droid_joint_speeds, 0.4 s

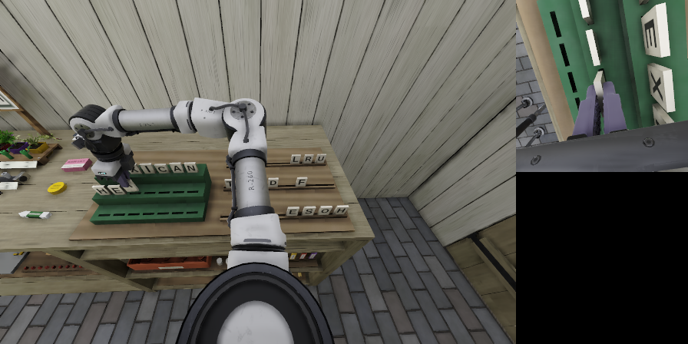R joints 4 104 -92 93 -75 76 -2, 631 416 145, 0 19 -98, 100 1 0, 6. Torso joints 626. Base. Camera 249 -3 597, 67 -2 -74, -3 -100 0

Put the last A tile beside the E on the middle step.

[0.00, -0.02, -0.02, 0.00, -0.02, -0.02, 0.00, 1.00, 0.000, 0.000, 0.000, 0.000]
